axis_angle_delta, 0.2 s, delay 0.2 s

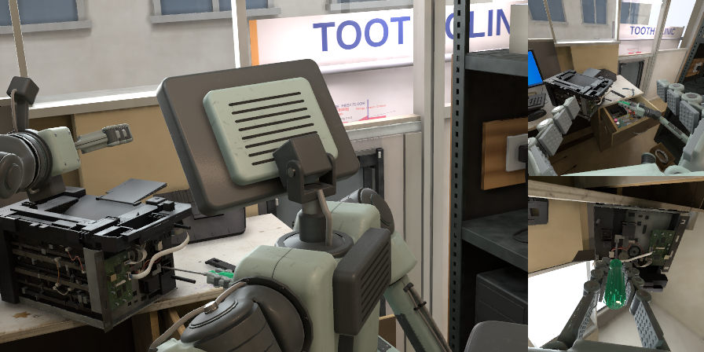R 437 -382 825, 99 -6 10, 5 99 14, 20. L 368 68 1216, 28 -95 -13, -92 -30 26, 116. Camera -230 761 1399, 42 -87 -26, -91 -42 -6

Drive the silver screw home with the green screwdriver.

right position: -0.1 -0.2 0.1; rotation: -1.00 0.05 0.00 50.2; gripper: 0.0
left position: 0.0 0.0 0.0
